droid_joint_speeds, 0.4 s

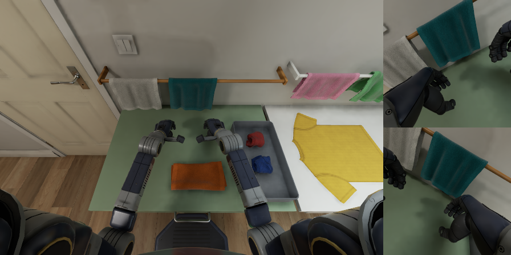R joints -11 5 -3 89 1 -41 14, 535 -75 902, 24 21 -95, 97 4 25, 36, tips 15 22 124, 21 72 125, 4 72 125, -12 73 122, -28 75 109. L joints -11 3 -2 91 -4 -40 19, 530 93 901, 26 -20 -95, -97 -4 -25, 37, tips 15 -21 124, 21 -72 125, 4 -73 125, -12 -73 122, -27 -75 109. Torso joints 708. Base. Head 0 55. Camera 107 0 1559, 57 0 -82, 0 -100 0

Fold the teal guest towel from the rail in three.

[0.01, 0.04, 0.00, 0.04, 0.01, -0.03, -0.02, 0.63, 0.000, 0.000, 0.000, 0.000, 0.000, 0.000, 0.000, 0.000, 0.000, 0.000, 0.000, 0.000, 0.000, 0.000, 0.000, 0.00, 0.04, 0.00, 0.03, -0.01, -0.03, 0.00, 0.62, 0.001, -0.003, -0.001, 0.000, 0.000, 0.000, 0.000, 0.000, 0.000, 0.002, 0.003, 0.000, 0.000, 0.003, 0.000, 0.000, 0.000, 0.000, 0.000, 0.00, 0.00]
